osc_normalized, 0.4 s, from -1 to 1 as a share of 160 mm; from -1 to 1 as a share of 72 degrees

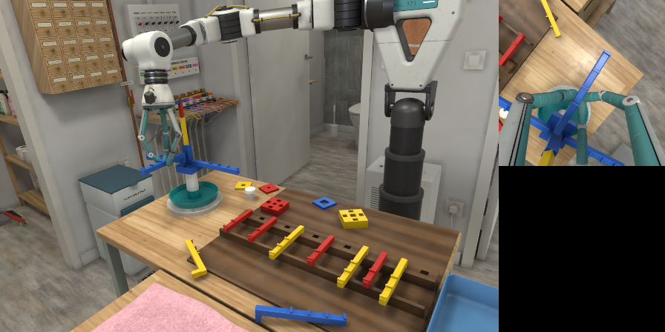R 623 -456 1022, 16 9 -98, 17 -98 -6, 5, tips 0 -14 199, 4 4 197, -6 4 197. Base. Camera 1140 267 1339, -71 -59 -38, -61 79 -7

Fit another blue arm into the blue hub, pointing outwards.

[-0.024, -0.009, -0.015, 0.001, -0.001, 0.003, 0.70, 0.000, 0.000, 0.000, 0.000, 0.000, 0.000, 0.000, 0.000, 0.000, 0.000, 0.000, 0.000]
